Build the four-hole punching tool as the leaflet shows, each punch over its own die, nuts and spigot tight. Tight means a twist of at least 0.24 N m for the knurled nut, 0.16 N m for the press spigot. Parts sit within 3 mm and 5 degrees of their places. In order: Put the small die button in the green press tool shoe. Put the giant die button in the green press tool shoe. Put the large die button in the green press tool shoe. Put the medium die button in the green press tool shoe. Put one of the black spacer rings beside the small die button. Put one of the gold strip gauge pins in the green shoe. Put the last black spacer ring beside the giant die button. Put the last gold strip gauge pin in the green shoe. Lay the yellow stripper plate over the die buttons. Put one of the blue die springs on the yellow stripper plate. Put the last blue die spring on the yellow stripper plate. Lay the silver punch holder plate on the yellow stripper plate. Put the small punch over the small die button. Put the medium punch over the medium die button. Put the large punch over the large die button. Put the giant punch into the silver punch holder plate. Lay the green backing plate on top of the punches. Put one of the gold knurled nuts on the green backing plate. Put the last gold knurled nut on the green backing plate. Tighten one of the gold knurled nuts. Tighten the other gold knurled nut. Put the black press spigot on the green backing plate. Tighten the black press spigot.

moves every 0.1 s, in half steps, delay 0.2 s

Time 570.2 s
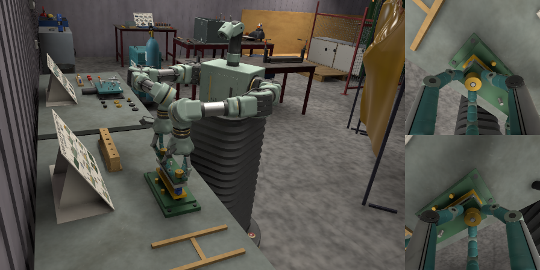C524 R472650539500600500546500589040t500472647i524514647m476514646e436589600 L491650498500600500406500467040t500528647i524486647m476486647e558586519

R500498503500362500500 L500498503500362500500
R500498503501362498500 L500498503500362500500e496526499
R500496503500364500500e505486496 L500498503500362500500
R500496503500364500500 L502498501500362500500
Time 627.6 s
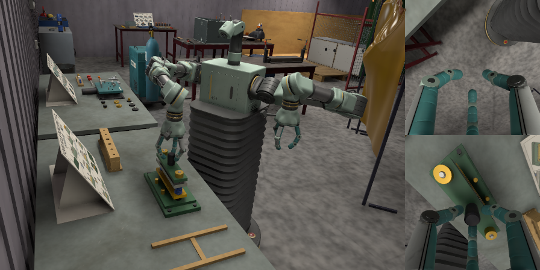C524 R481644519496600497411498546039t500473646i524514646m477514646e459577587 L588629528500600499465500594044t500530647i526485646m474485647e654590544

R499496504501358498500
R499498502500358500500
R500498503500358500500
R500498503500364500500
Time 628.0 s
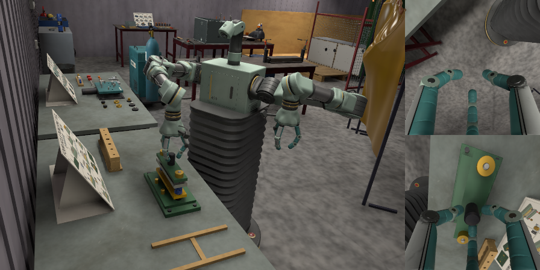C524 R481644519501600495408499461039t500473646i524514646m477514646e457577588 L588629528500600499465500594044t500530647i526485646m474485647e654590544

R499498504500406500500
R499498504500452500500
hold
hold
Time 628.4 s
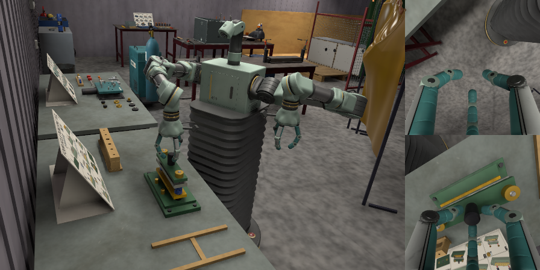C524 R481644519503600497453499412039t500473646i524514646m477514646e458577588 L588629528500600499465500594044t500530647i526485646m474485647e654590544

hold
R501498506500504500500t500504500i497499500m503498500
R501496506500506500500t500505500i497498500m504498500
R499496504500508500500t500505500i497498500m504498500
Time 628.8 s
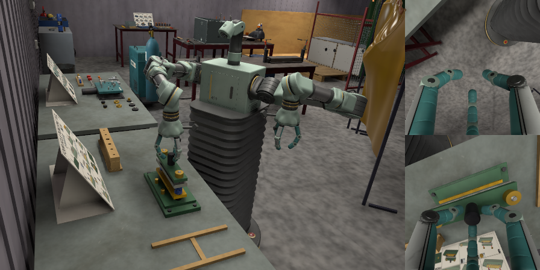C524 R481644519504600497458499409038t500473646i524514646m477514646e458577588 L588629528500600499465500594044t500530647i526485646m474485647e654590544

R500496503500508500500t500505500i497498500m504497500
R500498503500508500500t500505500i497498500m504497500
R500498503498514499500t500499500i497498500m504497500
R500498503498546499500t500499500i497498501m499500500e498514496
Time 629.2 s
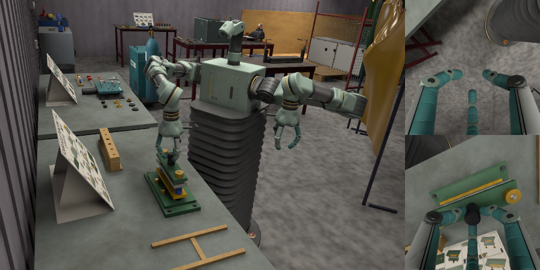C524 R481644519503600497454499411028t500479647i520511646m481511647e458577588 L588629528500600499465500594044t500530647i526485646m474485647e654590544

R500500503500582500500i496498501m499500500
R502500504500614500500t500506498i496498498m505496497
R501498506500632500500t500513495i488494493m516490492
R501496506500640500500t500519491i480489487m524485486
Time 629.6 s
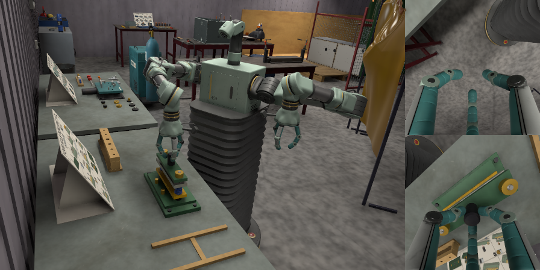C524 R481645519502600496422499437027t500478647i518510647m481511647e457578588 L588629528500600499465500594044t500530647i526485646m474485647e654590544

R501494506500642500500t500519490i478488486m525484484
R502492504499642502500m524484485
R502492504499644502500t500518491i477490486
R502492504499644502500m523483485
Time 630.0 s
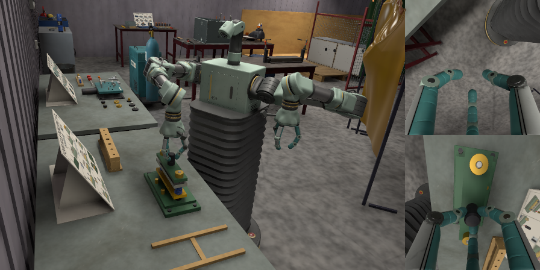C524 R481645519498600496402499519023t500480646i517508646m484511646e458578588 L588629528500600499465500594044t500530647i526485646m474485647e654590544

R499492504500644500500
R499492504500642500500
R501492506499642502500
R501492506499642502500
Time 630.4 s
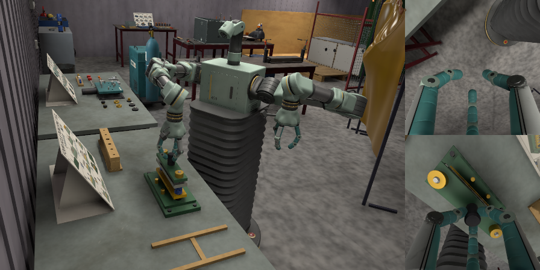C524 R481645519496600500452498588023t500480646i517509646m484511646e460579586 L588629528500600499465500594044t500530647i526485646m474485647e654590544

R499492504499642502500
R499492504500642500500
R499492504500642500500i476491486m522482485
R499494504499644502500
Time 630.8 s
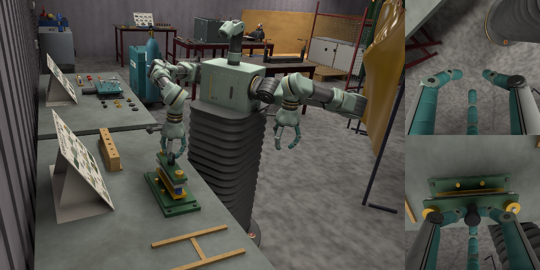C524 R481645519496600503536498593023t500480646i517509646m484511646e462580585 L588629528500600500465500594044t500530647i526485646m474485647e654590544

R499494504499644502500
R499494504499642502500e502522494
R498494503500642500500
R498494503500642500500
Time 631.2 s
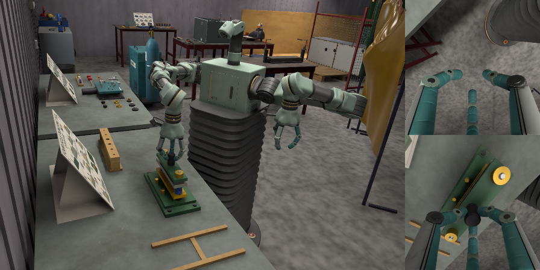C524 R481645519500600505595499531023t500480646i517509646m483511646e462582585 L588629528500600499465500594044t500530647i526485646m474485647e654590544

R499494504500644500500
R499494504500644500500
R496494505500642500500
R498492506500642500500
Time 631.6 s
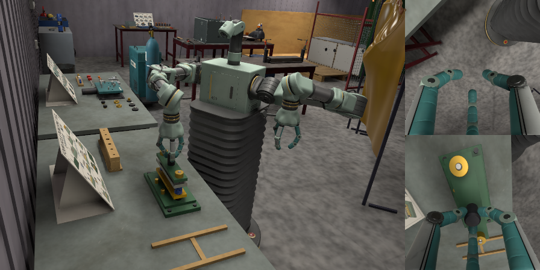C524 R481645519504600503585499447023t500480646i517509646m483511646e459585585 L588629528500600499465500594044t500530647i525485646m474485647e654590544

R498492506500634500500
R498492506500594500500
R498492506500548500500
hold
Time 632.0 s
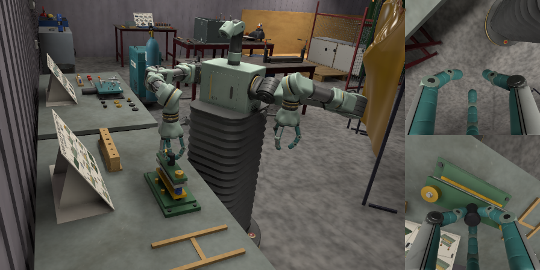C524 R481645519505600500528499404023t500480646i517509646m483511646e457587586 L588629528500600500465500594044t500530647i525485646m474485647e654590544

hold
hold
R498492503500496500500t500513494i481493490m518486489
R498492503500486500500t500505498i493498497m506495497
R498492503500448500500t500499500i501500500m499500500
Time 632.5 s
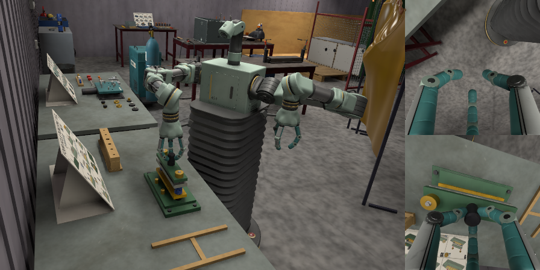C524 R481645519505600500516499401023t500480646i517509646m483511646e456588587 L588629528500600500465500594044t500530647i526485646m474485647e654590544

R498492503500408500500t500498500i502501500m498501500
R499492504500376500500t500497500i502501500m498502500
R500496503500362500500t500497499i503501499m497503499
R502498504500358500500t500496500i504502500m495503500
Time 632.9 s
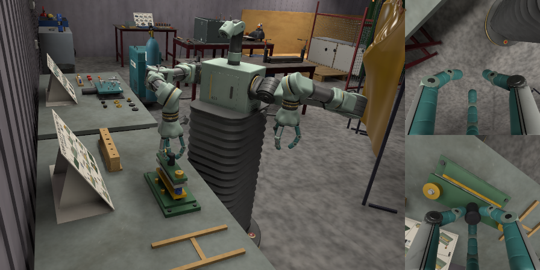C524 R481644519504600502558499419029t500477646i520512647m481511647e458585586 L588629528500600499465500594044t500530647i526485646m474485647e654590544

R502498504500356500500i504502500
R501498506500356500500t500498500
R499496504500358500500i501501500m499500500
R502496504500358500500t500499500
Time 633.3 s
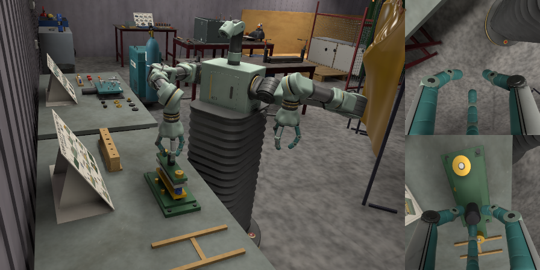C524 R481644519501600505600499493038t500474646i524513646m477514647e462583585 L588629528500600499465500594044t500530647i526485646m474485647e654590544

R502498504500358500500
R501500506500356500500
R499500504500356500500
R498498506500358500500
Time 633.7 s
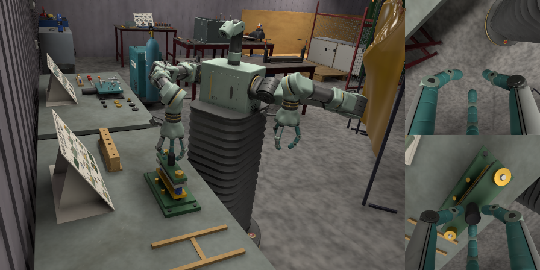C524 R481644519497600504569499572039t500473646i524514646m477514647e463581585 L588629528500600499465500594044t500530647i526485646m474485647e654590544

R499496504500358500500
R499496504500358500500
R501498506500358500500
R501498506500358500500
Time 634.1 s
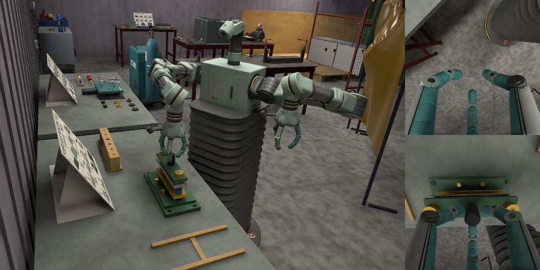C524 R481644519495600501489499599039t500473646i524514646m477514647e462578586 L588629528500600499465500594044t500530647i526485646m474485647e654590544

R499498504500358500500
R498498503500358500500
R499498504501358498500e489510504
R498498506501358498500
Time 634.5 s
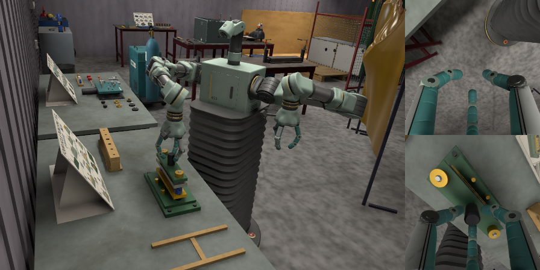C524 R481644519496600497416498555039t500473646i524514646m477514647e459577587 L588629528500600499465500594044t500530647i526485646m474485647e654590544

R498498506500358500500
R498496503498356499500
R499496502498356499500
R500496503500358500500
